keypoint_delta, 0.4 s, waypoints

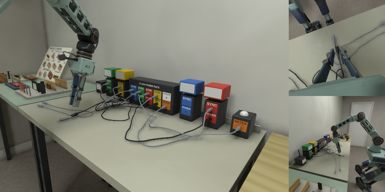R -289 241 755, -21 96 -20, -70 0 72, 22. Base. Camera 312, 0 27 96, 100 -2 0

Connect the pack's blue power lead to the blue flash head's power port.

R492540496511503510511503509 B500500500
